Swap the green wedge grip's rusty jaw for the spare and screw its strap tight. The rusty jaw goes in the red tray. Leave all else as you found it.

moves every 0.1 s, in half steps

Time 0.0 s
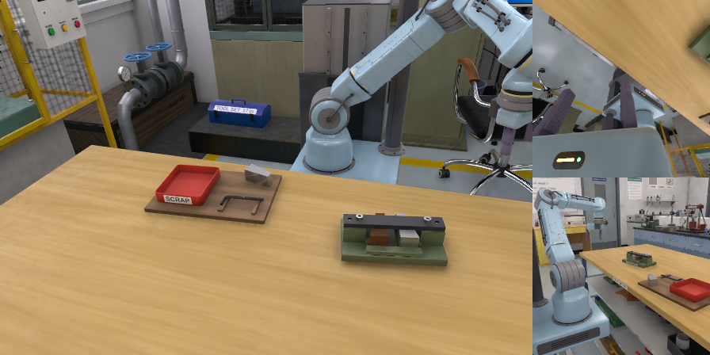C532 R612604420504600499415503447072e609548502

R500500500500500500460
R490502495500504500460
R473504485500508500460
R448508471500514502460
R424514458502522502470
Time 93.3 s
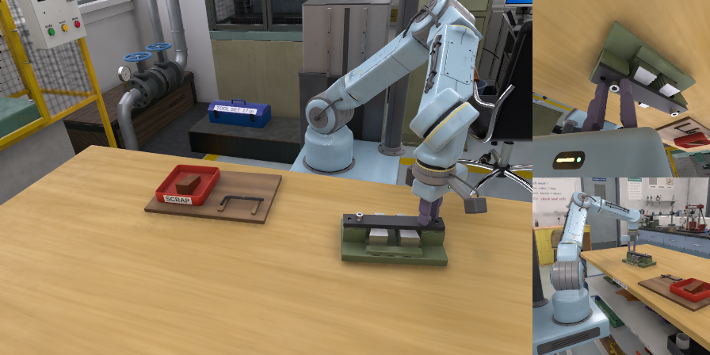C532 R565622393499600500419499442019e591551468

R508500496498382500500e456470502
R508500498500382502500e460474500
R508502498500382502500e458476500
R508500500500382500500e456476500
R508500502500384500500e458478500
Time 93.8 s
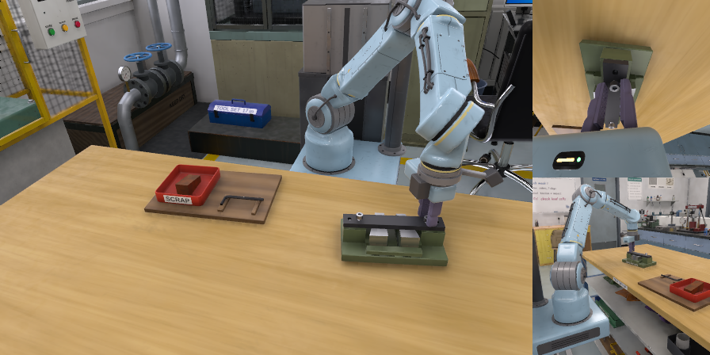C532 R567622392500600499528499404019e579544469

R508498504500382502500e462480502
R508500506500382502500
R506500508500384500500
R504500508500384500500
R502500510500384502500
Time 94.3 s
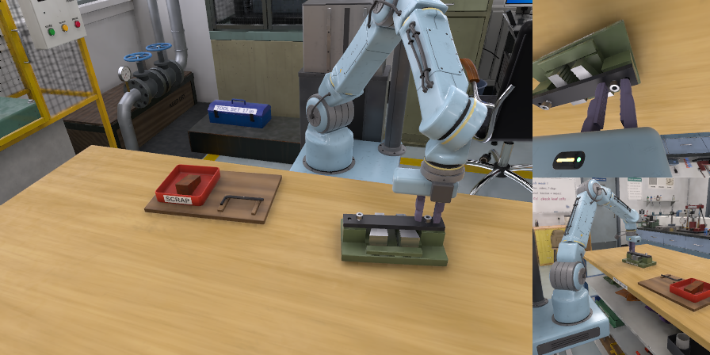C532 R569622393500600499596500472019e568539469

R500500508500386502500
R496498508500386500500
R496500508500386500500e472492503
R494500508500390500500
R494500506500390500500
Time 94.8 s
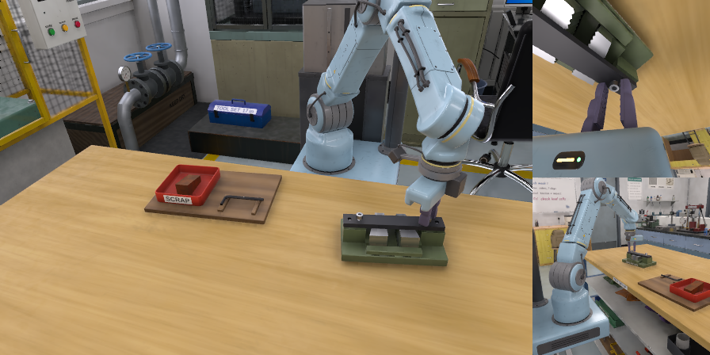C532 R569622396500600499570501572019e559536469

R490500502500390500500
R492500502500392500500
R492500500498392500500
R492500500498392500500
R492500498500394500500
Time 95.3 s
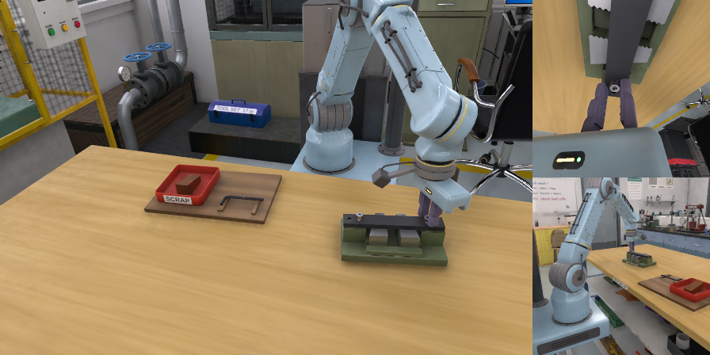C532 R566622396500600499464501593019e550536468

R492500496500394502500e478502493
R494500494500404500500e484502493
R500500496500444500500
R502500496500492500481
R506500500500548500500
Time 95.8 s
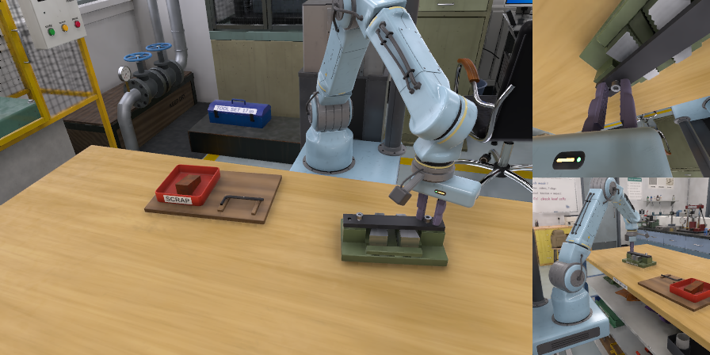C532 R566622395499600499425500566015e546536467

R506500502500588500500
R506500502500606500500
R506500502500606498500
R506500500500606498500
R506500500500608500500
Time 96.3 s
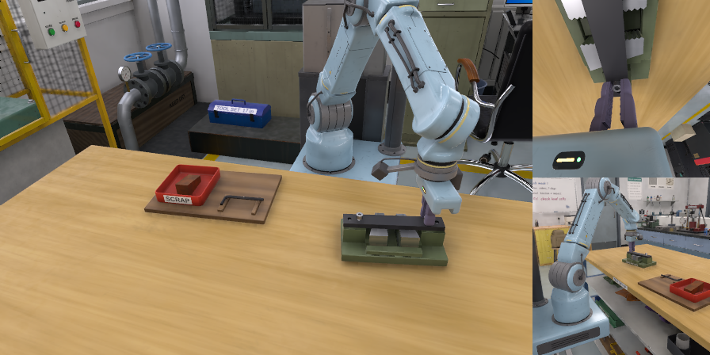C532 R567622396499600499514501599011e553536468

R506500498500608500500
R506500496500610500500
R506500494500610498500e536506502
R504500494500612498500
R504500494500612498500
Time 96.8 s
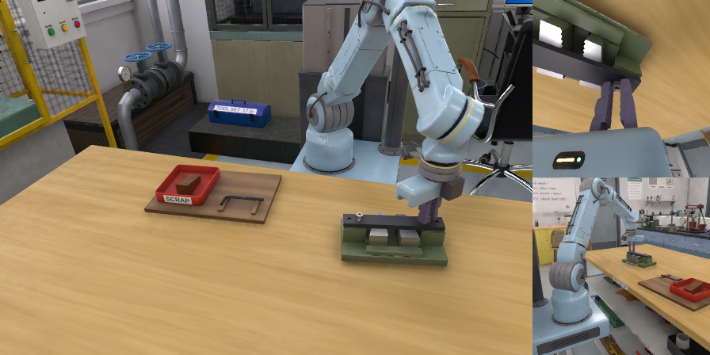C532 R568622395499600499593501537011e561537469

R502500492500612500500
R500500492500614498500
R498500492498616498500
R498500492500616498500e540514500
R496500494500618498500e544518500
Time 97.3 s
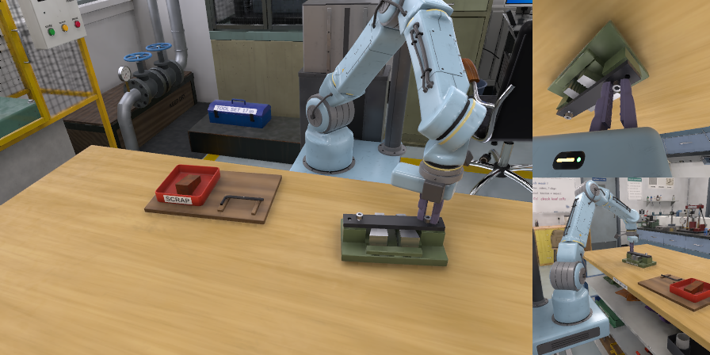C532 R568622394499600500582500443011e571540469

R494500494498618498500
R494500496498618498500
R492500498500616498500
R492500498500616500500
R492500500500616500500
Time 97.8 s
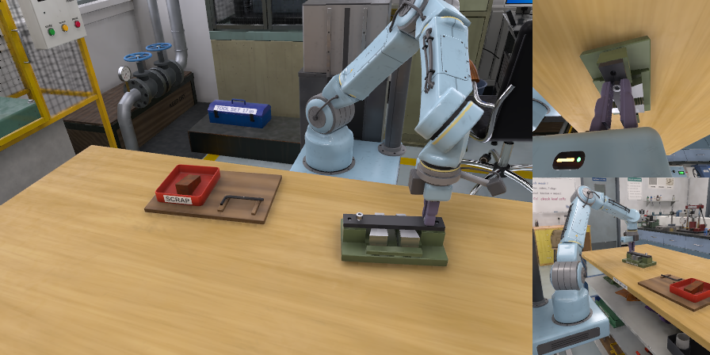C532 R567622393499600500474500403011e582545469

R492500502498618500500e550530499
R494500502498604500500e546530500
R496500502498558500500
R498500500498518500500
R498500500
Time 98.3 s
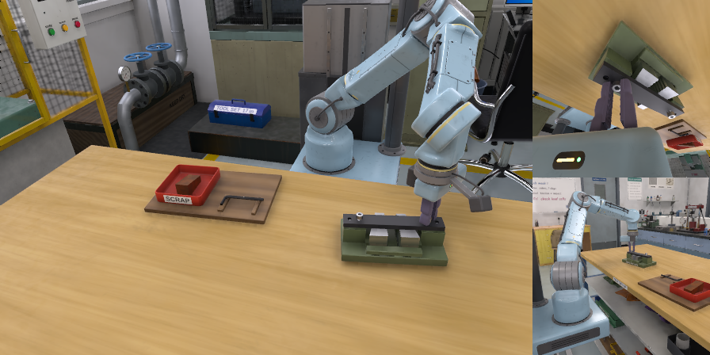C532 R566622393499600499424499436011e590551469

hold
R498500498500484500510
R500500496500440500508
R502502494500398500500
R506500494500384500500
